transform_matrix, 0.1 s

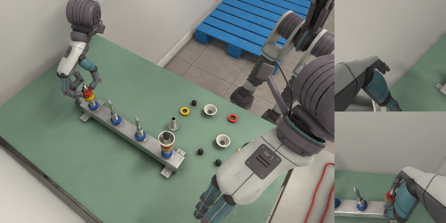R 786 -304 141, 0 42 -91, 100 0 0, 15, tips 24 33 133, 26 81 135, 9 56 79. L 729 242 323, 0 0 -100, -100 0 0, 119, tips 21 13 152, 30 -130 154, 6 -130 154. Base. Camera 900 271 794, -35 -43 -83, -77 64 -2
right matrix: -0.005 1.000 0.001 0.786 0.909 0.004 0.417 -0.304 0.417 0.003 -0.909 0.141; gripper: 0.015; thumb: 0.024 0.033 0.133; index: 0.026 0.081 0.135; middle: 0.009 0.056 0.079
left matrix: 0.000 -1.000 0.000 0.729 -1.000 0.000 0.000 0.242 0.000 0.000 -1.000 0.323; gripper: 0.119; thumb: 0.021 0.013 0.152; index: 0.030 -0.130 0.154; middle: 0.006 -0.130 0.154
base: 0.000 0.000 0.000

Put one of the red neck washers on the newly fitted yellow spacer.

right matrix: -0.008 1.000 0.003 0.787 0.909 0.006 0.417 -0.305 0.417 0.006 -0.909 0.128; gripper: 0.000; thumb: 0.024 0.037 0.131; index: 0.027 0.075 0.133
left matrix: -0.001 -1.000 0.000 0.729 -1.000 0.001 0.000 0.242 0.000 0.000 -1.000 0.323
